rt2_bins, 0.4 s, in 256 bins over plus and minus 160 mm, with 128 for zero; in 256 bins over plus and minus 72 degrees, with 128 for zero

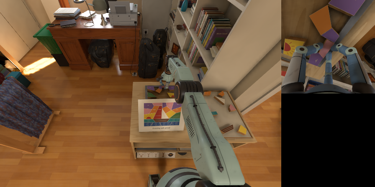R 695 -1 40, -3 2 -100, 100 -1 -3, 20, tips 0 -24 147, 12 9 145, -13 9 145. Base. Camera 44 209 798, 60 -1 -80, -1 -100 0

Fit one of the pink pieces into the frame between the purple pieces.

0 129 128 125 128 128 128 244 128 128 128 128 128 128 128 128 128 128 128 128
